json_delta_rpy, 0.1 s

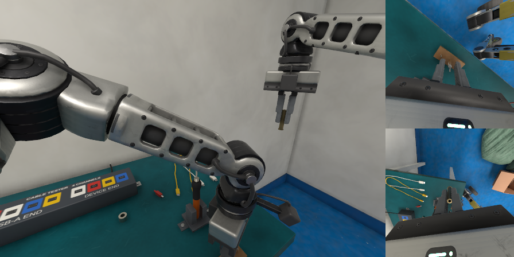R 549 -243 263, 0 0 -100, -57 -82 0, 10. L 358 -76 35, 0 0 -100, -83 56 0, 24. Base. Camera 133 0 386, 94 0 -34, 0 -100 0

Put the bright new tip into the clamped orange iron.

{"right": {"grip": 0.01}}
